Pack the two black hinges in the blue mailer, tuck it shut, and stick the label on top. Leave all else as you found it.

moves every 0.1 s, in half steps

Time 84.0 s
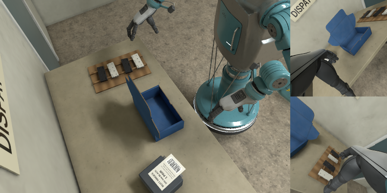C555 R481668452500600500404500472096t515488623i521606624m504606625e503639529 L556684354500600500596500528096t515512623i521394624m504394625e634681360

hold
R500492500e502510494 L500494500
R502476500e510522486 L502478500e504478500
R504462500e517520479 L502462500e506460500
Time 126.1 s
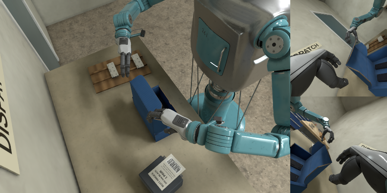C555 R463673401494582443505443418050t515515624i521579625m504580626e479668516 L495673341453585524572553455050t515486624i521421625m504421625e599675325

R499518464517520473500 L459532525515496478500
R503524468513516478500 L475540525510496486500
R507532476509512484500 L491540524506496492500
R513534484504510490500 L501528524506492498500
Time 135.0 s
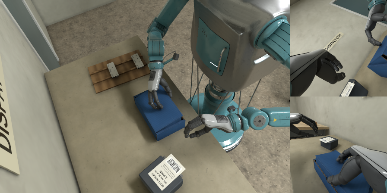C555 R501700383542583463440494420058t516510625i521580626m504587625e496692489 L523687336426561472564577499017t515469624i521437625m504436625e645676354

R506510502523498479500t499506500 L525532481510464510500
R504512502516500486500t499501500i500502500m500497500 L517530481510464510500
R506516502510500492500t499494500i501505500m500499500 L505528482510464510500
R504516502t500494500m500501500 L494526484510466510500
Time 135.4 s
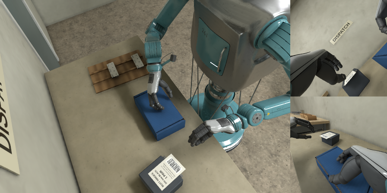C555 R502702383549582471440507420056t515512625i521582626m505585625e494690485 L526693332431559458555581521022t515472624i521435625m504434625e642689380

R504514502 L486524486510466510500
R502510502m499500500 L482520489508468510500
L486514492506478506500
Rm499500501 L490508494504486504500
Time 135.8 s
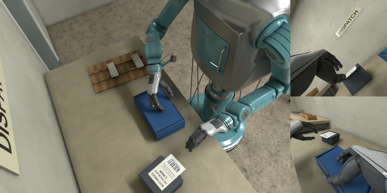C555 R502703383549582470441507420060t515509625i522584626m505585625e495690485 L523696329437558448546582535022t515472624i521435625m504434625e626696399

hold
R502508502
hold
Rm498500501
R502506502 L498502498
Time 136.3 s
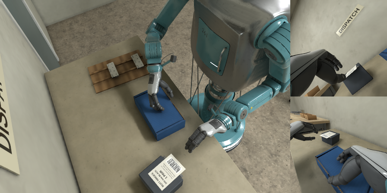C555 R502703383549582470441506420060t515509625i522584626m505585625e495690485 L523697329437557447544582536022t515472624i521435625m504434625e624697402

R502498502 L492506494
R500490506 L484512487
R489482522 L473520477
R473476543m501500500 L465524469
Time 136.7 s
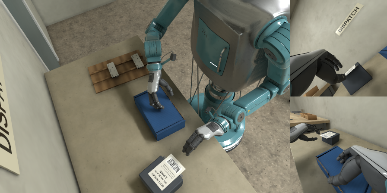C555 R502701385549582471441507420060t515509625i522584626m503585626e494690486 L520699326437557447544582536022t515472624i521435625m504434625e621699399

R462478561 L461522469
R456482571 L463518471
R456484573 L471510475500498500500
R460486567 L477504481t500496500i500504500m500503500
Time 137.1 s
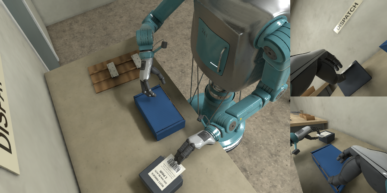C555 R494697398549582471441508420060t515509625i522584626m504585626e490686499 L513703320437557447544582536022t515472624i521435625m504434625e613702394

R470490551 L484502487t500494500i500505500m500505500
R481494533 L490502490i500506500m500505500
R490498514 Lt500495500i500506500m500505500
Lt500496500i500506500m500505500
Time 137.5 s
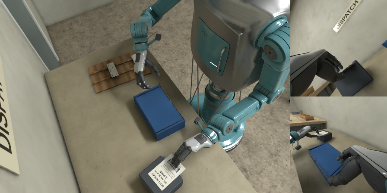C555 R489695407550582471441508420060t515509625i522584626m504585626e489684507 L510703318438557447544582537010t515466624i521441626m504440625e610703392

Lt500496500i500506500m500505500
Lt500495500i500506500m500505500
Lt500495500m500505500
Lt500499500i500503499m500503500
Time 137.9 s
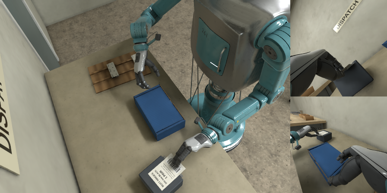C555 R489695407550582471441508420060t515509625i522584626m504585626e489684507 L510703318438557447544582537001t515462625i521446627m504446626e610703392

Lt501496498i500505498m500501499
Lt501492497i499507497m500501498
Lt501488496i499508497m500502498
Lt501490497
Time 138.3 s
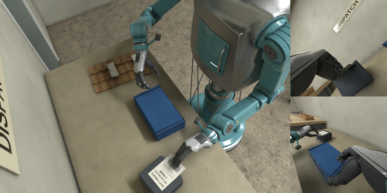C555 R489695407550582471441508420060t515509625i522584626m504585626e489684507 L510703318437557447544582537000t515461624i521447626m504446625e610703392

L500500500i499509497
L500496500
L498490498t501492497e507498482
L496480496502502500500e509498472
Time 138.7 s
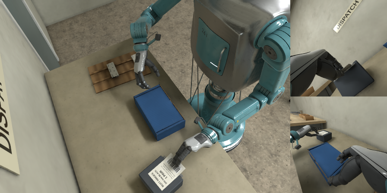C555 R489695407550582471441508420060t515509625i522584626m504585626e489684507 L510702318438557447544582537000t515460624i521448626m504447624e611703391

L494472494500506500500
L496466494500514500500t501492497m500502499
L498464494500522502500
L500464494500530502500
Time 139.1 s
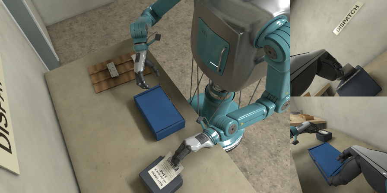C555 R489695407550582471441508420060t515509625i522584626m504585626e489684507 L509696317433557453547582533000t515459623i520449626m504447624e616701378

L502464496500536502500
L508462500500538502500
L514460506500538502500
L520456511500538502500
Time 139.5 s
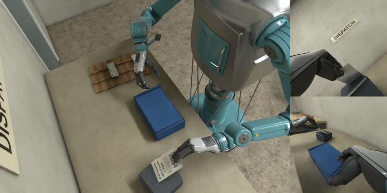C555 R489695407550582471441508420060t515509625i522584626m504585626e489684507 L510687317422556473553583520000t515459623i520449626m504447624e629689353

L523456519502538502500
L517462529502538502500
L507472540500538502500
L496484548500538502500
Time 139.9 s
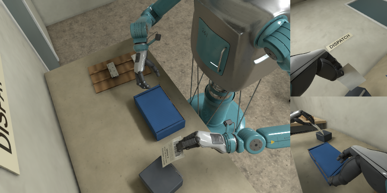C555 R489695407550582471441508420060t515509625i522584626m504585626e489684507 L513680324417555495555583505000t515459623i520449626m504447624e637671337

L484494557500538502500
L478502561500538502500
L476504563500538502500
L476504565502536502500
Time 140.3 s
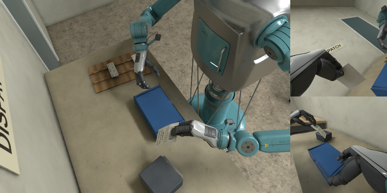C555 R489695407550582471441508420060t515509625i522584626m504585626e489684507 L510679336418554516554584492000t515459623i520449626m504447624e631663328

L474504565502536502500
L474506563500538502500
L476508561500538502500
L478508559500538502500
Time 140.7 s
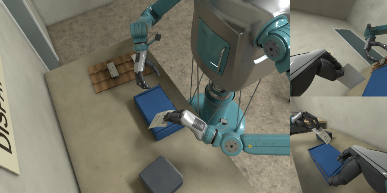C555 R489695407549582471441508420060t515509625i522584626m504585626e489684507 L504680352425553540547585477000t515459623i520449626m504447624e619662321

L476508555500538502500i500508497
L476510551500538502500
L478512549502538502500
L477512547502538502500
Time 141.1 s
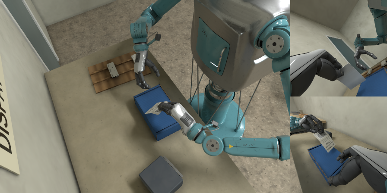C555 R489695407549582471441508420060t515509625i522584626m504585626e489684507 L500683364438551559538586466000t515459623i521449626m504447624e605665319

L477512545500538502500
L479512543500536500500
L481510539500532500500
L487508528500524502500
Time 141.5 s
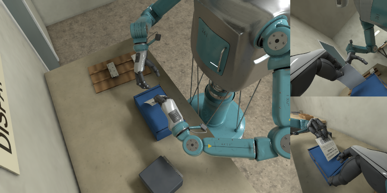C555 R489695407550582471441508420060t515509625i522584626m504585626e489684507 L496685374455550574527586458000t515459623i521449626m504447624e590669321

L491504518500516502500
L496502508
hold
hold
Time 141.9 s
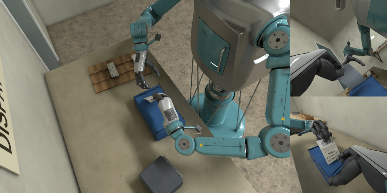C555 R489695407550582471441508420060t515509625i522584626m504585626e489684507 L495686376460550577523587456000t515459623i521449626m504447624e586670322

R504500496 L502508496
R506502492 L504520494
R509504484 L508534488
R513506478 L509542484
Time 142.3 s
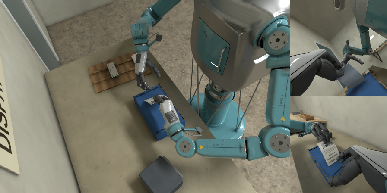C555 R490695405550582471441508420060t515509625i522584626m504585626e489684505 L496690375460550577523587456000t515459623i521449626m504447624e586671323

R517508471 L511544482
R519510467 L511540480
R519514465 L509536482
R519518465 L508530486
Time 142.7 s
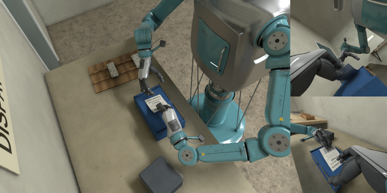C555 R493698399550582471441508420060t515509625i522584626m504585626e491687499 L498698371460550577523587456000t515459623i521449626m504447624e586674324

R517520469 L506522490
R511520478 L504514494
R506520488 L502508496
R504518494
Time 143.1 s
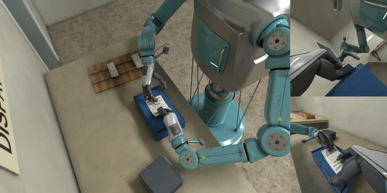C555 R496702394550582471441508420060t515509625i522584626m504585626e493689495 L499702369460550577523587456000t515459623i521449626m504447624e586675325

R502514498
R502514500 Lt500494499i499507498m500502500
Lt500498499i500502499m500501500
Lt500501500i500499500m500499500
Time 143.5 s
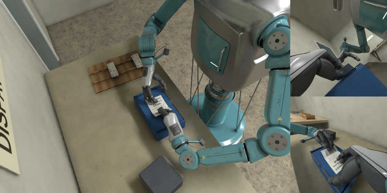C555 R496703393549582470440506420059t515509625i522584626m505583625e493689495 L499702369460550577523587456000t515460624i521449626m504447625e586675325

Li500498500m500498500
Rm498503501 Lt500502500i500498500m500497500
Lt500503500i500497500m500497500
Rm498504502 Lt500507500i500493500m500494500
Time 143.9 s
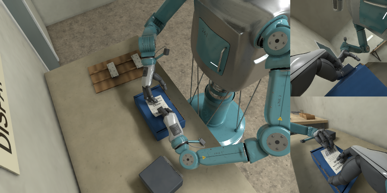C555 R496703393549582470440506420060t515509625i522584626m505583624e493689495 L499702369460550577523587456001t515462624i521447626m504444625e586675325

Lt500508500i500492500
Rm498504502 Lt501508501
Rm498505502 Lt501506501
Lt501505501
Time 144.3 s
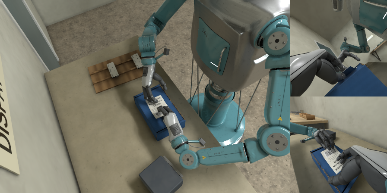C555 R496703393549582470440506420060t515509625i522584626m505583625e493689495 L499702369460550577523587456016t515470624i521439626m504439625e586675325

L500498500t501503500
Rm497506502 Lt501502500
L500498498
L500498498t501500500
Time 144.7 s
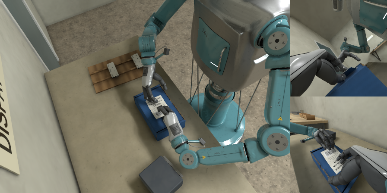C555 R496703393549582470441506420060t515509625i522584626m504584625e493689495 L499701369460550577523587456018t515472624i521439626m504439625e586675325

Rm498506502 L500496496
Rm498507502 Lt501499500
L502496496t501498500
Lt501498500
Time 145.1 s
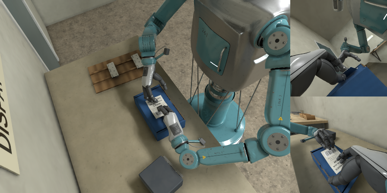C555 R496702393549582470441506420060t515509625i522584626m504584625e493689495 L499701369460550577523587456018t515472624i521439626m504439625e586674325

L504498492t501498500
Rm498508502 L504500488t501498500
L506500486
L506500488t500498500
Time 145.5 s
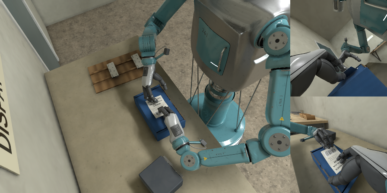C555 R496702393549582470441506420060t515509625i522584626m504584625e493689495 L500700367460550577523587456015t516469624i521439626m504439625e587674324

L507500484t499498500
L511498476
Rm498508501 L513498472
L515500470
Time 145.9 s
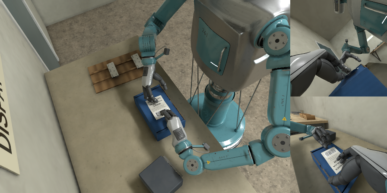C555 R496702393549582470441506420060t515509625i522584626m504584625e493689495 L502700363460550577523587456014t515468624i521439626m504439625e589672323

Rm498509501 L511502476
L507500484
L502500492
hold
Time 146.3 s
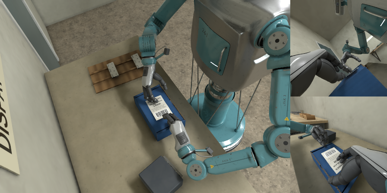C555 R496703393549582470441506420060t515509625i522584626m504585625e493689495 L504700359460550577523587456013t515467624i521439626m504439625e590672322

hold
hold
hold
hold
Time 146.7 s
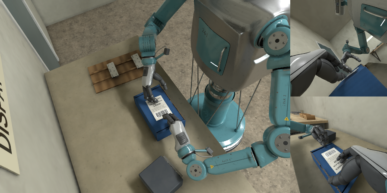C555 R496703393549582470441506420060t515509625i522584626m504585625e493689495 L504700359460550577523587456013t515467624i521439626m504439625e590672322

L498502498
hold
Rm498509502
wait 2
R500498498 L502496496498496498500t500506500i500495500m500494501
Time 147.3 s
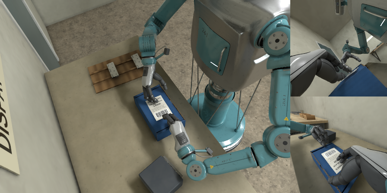C555 R496702393549582470441506420060t515509625i522584626m504585625e493689495 L504700359460550577523587456013t515467624i521439626m504439625e589672323

R504488492504498498500 L508490492496492496500t500511500i500489500m500489501
R515486470 L517478483496482494500t500516500i500484500m500484500
R525492453m500498500 L525468479494474494500t500518500i500483500m500484500
R523504459m502493499 L531462477492470492500i500487500m500487500
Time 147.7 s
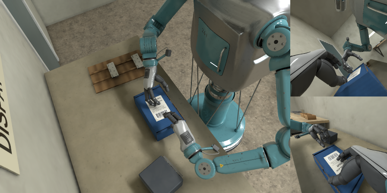C555 R499700388550582472441508419064t515509625i522584626m502593627e493689489 L507696356453554570532584456044t515483625i521423626m504423626e599666319

R511516480m502493499 L535460477490468492500t500508500
R504520494m501495499 L539458479490468492500
R500516500m500498499 L541456479492468492500
R502514502 L539458479492468492500
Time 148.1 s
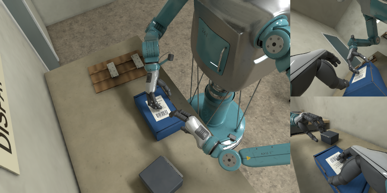C555 R500702385549582471441507419061t515509625i522584626m505586625e494690487 L514688351443561555545579459059t515490625i521416626m504416626e617651316

R502510502 L535464481492472492500
R504498500m499499501 L528474489494480494500
R506486494 L516484494496488496500
R517484471 L508492496
